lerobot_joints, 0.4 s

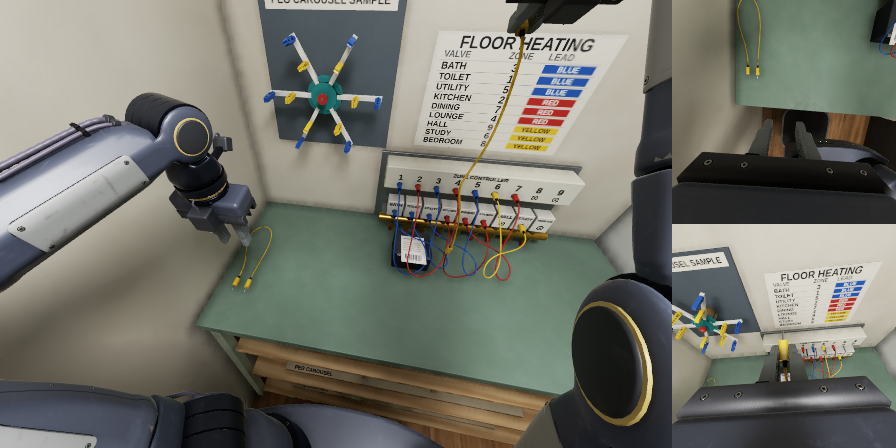R joints -69 29 -79 35 12 78 0, 529 -157 672, 84 0 -54, 0 -100 0, 12. L joints -58 -12 -36 98 -29 91 21, 346 260 363, 15 0 -99, 0 -100 0, 32. Torso joints 510. Base. Camera 53 16 709, 72 13 -69, 18 -98 0
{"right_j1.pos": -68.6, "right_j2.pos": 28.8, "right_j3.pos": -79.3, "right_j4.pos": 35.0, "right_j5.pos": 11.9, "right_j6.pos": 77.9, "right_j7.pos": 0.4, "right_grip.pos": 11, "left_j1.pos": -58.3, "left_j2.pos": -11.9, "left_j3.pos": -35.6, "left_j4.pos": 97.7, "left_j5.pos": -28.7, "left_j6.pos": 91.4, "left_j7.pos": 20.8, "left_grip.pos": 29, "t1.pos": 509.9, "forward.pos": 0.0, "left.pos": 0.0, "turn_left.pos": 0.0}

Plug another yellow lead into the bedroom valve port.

{"right_j1.pos": -69.0, "right_j2.pos": 28.7, "right_j3.pos": -79.4, "right_j4.pos": 35.3, "right_j5.pos": 11.7, "right_j6.pos": 77.9, "right_j7.pos": 0.5, "right_grip.pos": 0, "left_j1.pos": -58.3, "left_j2.pos": -11.9, "left_j3.pos": -35.5, "left_j4.pos": 97.7, "left_j5.pos": -28.7, "left_j6.pos": 91.4, "left_j7.pos": 20.8, "left_grip.pos": 29, "t1.pos": 509.9, "forward.pos": 0.1, "left.pos": 0.0, "turn_left.pos": 0.0}
